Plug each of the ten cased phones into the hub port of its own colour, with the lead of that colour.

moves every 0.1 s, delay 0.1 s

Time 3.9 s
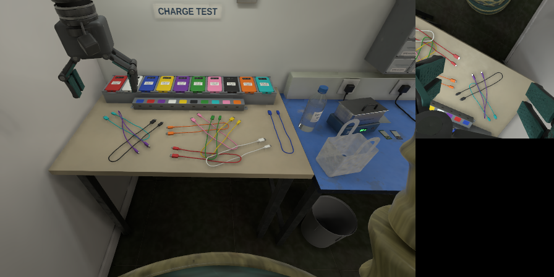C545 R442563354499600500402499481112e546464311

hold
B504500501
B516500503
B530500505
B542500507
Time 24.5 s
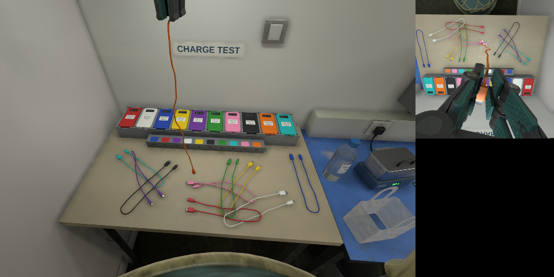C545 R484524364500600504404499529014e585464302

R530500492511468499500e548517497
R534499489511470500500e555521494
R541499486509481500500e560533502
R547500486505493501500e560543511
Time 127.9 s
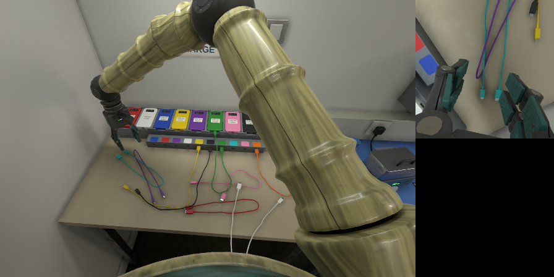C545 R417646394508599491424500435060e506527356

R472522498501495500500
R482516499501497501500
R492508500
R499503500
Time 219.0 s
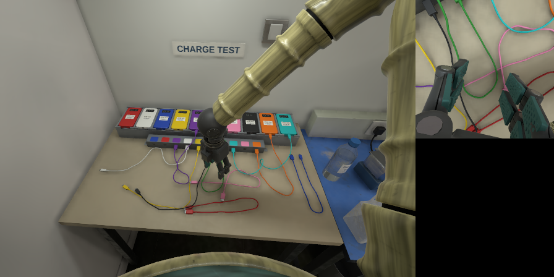C545 R509651363507599509576500435060e581502348

R511512471500469499500e507504501
R508509479499483499500
R504505489499493500500
R501502496
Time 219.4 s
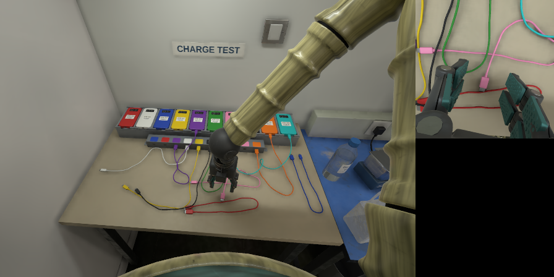C545 R514656350503599512597500476060e585503348

hold
hold
hold
hold
R501509502500500500465
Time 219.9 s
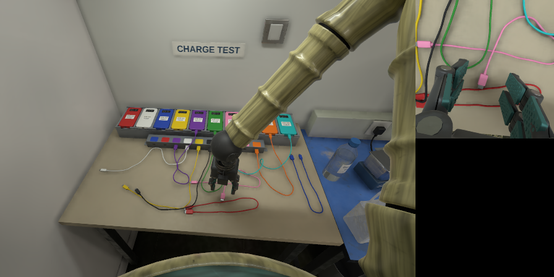C545 R515656349502599511598500478060e585503348

R502518503
R501524503
R501524502
R501518501e497518511
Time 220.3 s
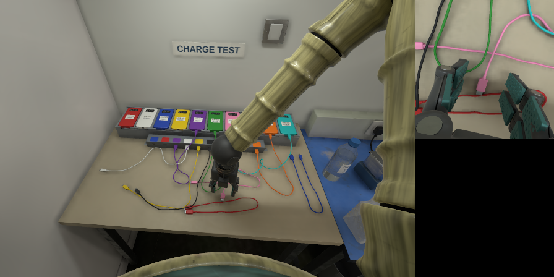C545 R515663350502599511598500478060e583508352

R500511500e500513507
R500506500
hold
hold
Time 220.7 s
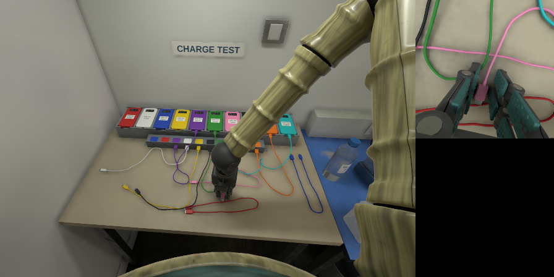C545 R515668351502599511598500478025e582513356

R500501499500500499475
hold
R500501500
hold
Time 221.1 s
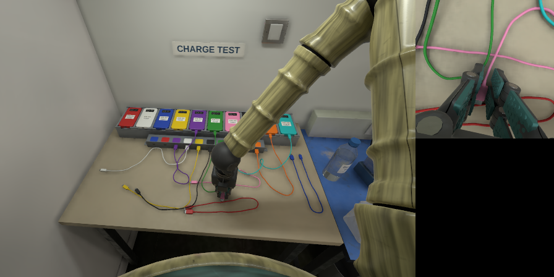C545 R515669351503599511598500478015e582513356

hold
hold
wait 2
Re500502504
R500502500e499502506
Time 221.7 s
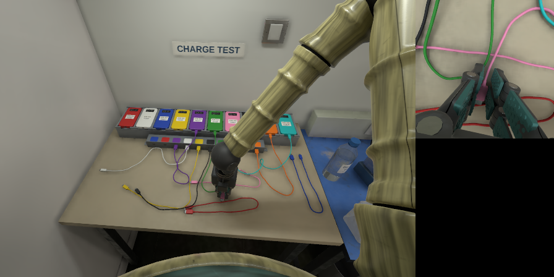C545 R515669351503599511598500478014e582513356

Re498501507
Re497501507
Re497501509
Re496501509
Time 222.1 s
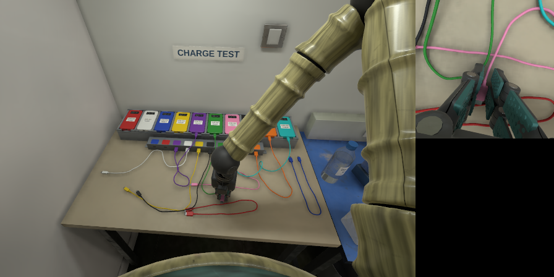C545 R515673351503599511598500478014e581518358

Re496501510
Re496501510
Re496501510
Re497502510
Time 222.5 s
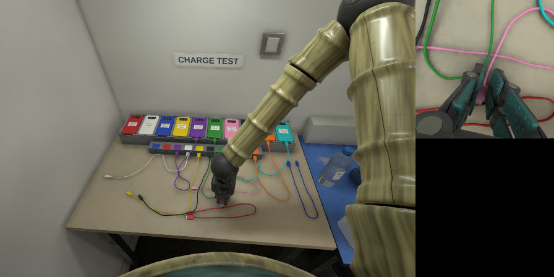C545 R515681351503599511598500478014e580526362

Re497502510
Re496502509
Re496502508
Re497502508
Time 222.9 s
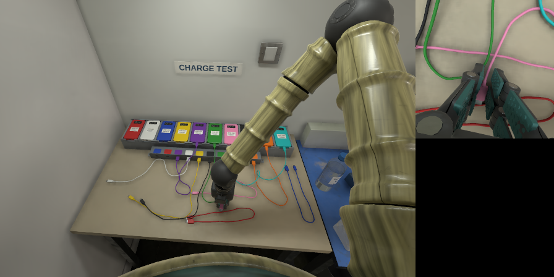C545 R515690351503599511598500478014e579535366

R500502499e497502508
Re496502507
Re497501506
Re497502506
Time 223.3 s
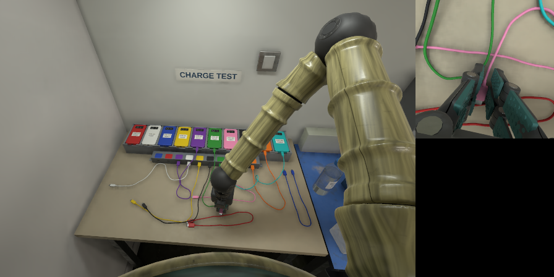C545 R515700351503599511597500478014e577544369

Re497502506
Re498501506
Re498502505
Re498501504
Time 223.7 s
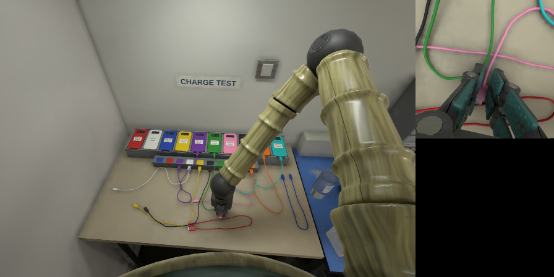C545 R515709351503599511597500478014e576553372

Re498500503
Re499501502
R500501499e500501502
Re500502501
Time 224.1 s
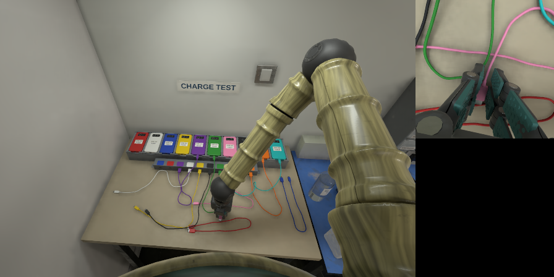C545 R515713351503599511597500478014e576557372

R500501500
hold
hold
R501493498
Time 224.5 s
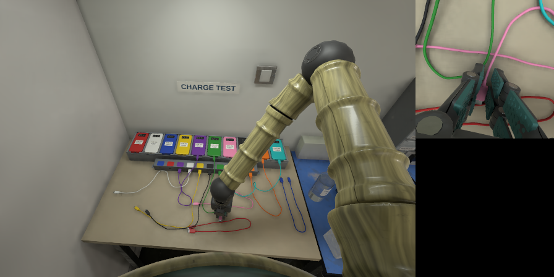C545 R515713351503599511597500478014e576557373

R501483495
R502468490
R503457485
R504453481
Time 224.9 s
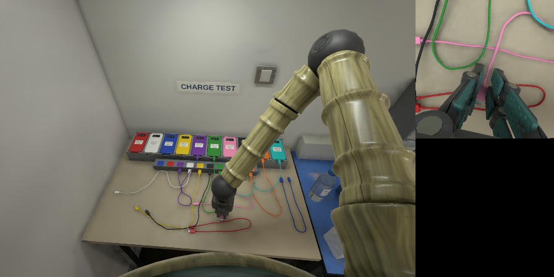C545 R516703347503599512598500478014e577551371

R505452480500501500500e513459486
R506450483500502500500e515458482
R507449487500505500500e516454479
R506450492499515500500e518456476
